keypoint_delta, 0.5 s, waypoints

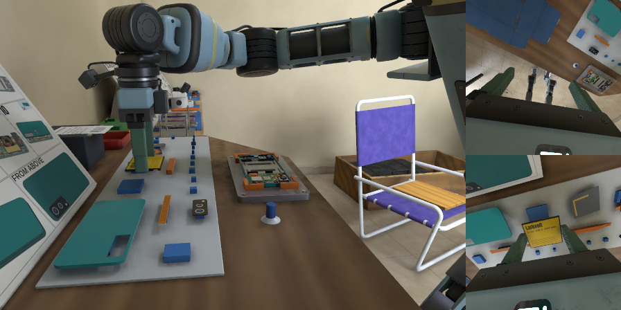R -154 170 542, 0 100 0, -10 0 99, 70. L 92 -58 235, 0 100 0, -35 0 94, 110. Base. Camera 226, 0 30 96, 100 1 0

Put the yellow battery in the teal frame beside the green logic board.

R664497551501499505502499496 L500500500 B500500500
